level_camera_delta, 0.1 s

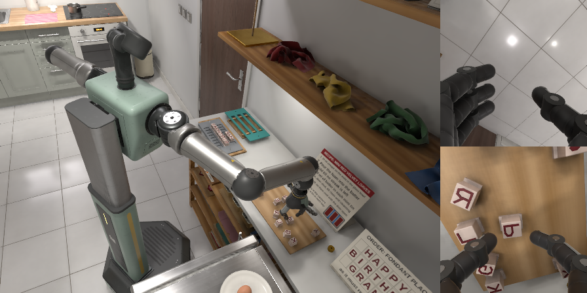R 380 1014 730, 6 100 2, 96 -7 27, 35, tips 0 -27 145, 23 103 129, 0 25 146, -23 98 133. L -726 1108 1554, -1 100 0, -87 -1 49, 40, tips 0 29 145, 23 -28 147, 0 -28 147, -23 -28 147. Base. Camera 1104, 4 66 75, 100 -6 0

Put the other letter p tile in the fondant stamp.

R499505500500499500497t500502499i500499501m500498500r500504496 L500500500500500500501t500500500i500501500m500501500r500501500 B500500500
